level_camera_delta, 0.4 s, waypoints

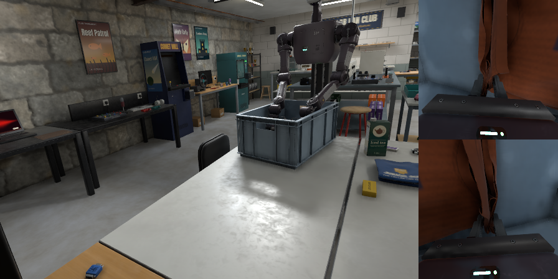R 380 542 1624, -18 97 -19, -67 -26 -69, 22. L 536 543 1474, -18 97 -19, 67 26 70, 22. Base. Camera 589, -2 30 96, 100 8 0

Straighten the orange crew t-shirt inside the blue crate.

R494500494497500503511 L494500494497500503510
